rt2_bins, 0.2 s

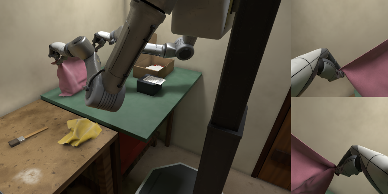R 705 -153 1006, 56 0 -83, 83 1 56, 0, tips 18 48 135, 17 63 135, 7 49 67, -11 47 60. L 705 130 1007, 56 0 -83, -83 0 -56, 0, tips 17 -44 135, 18 -55 136, 7 -49 68, -11 -47 60. Base. Camera -127 728 1350, 41 -76 -50, -87 -49 3

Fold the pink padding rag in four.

0 117 129 115 129 136 128 255 128 128 128 128 128 128 128 128 128 128 128 128 117 128 115 129 135 128 255 128 128 128 128 128 128 128 128 128 128 128 128 128 128 128
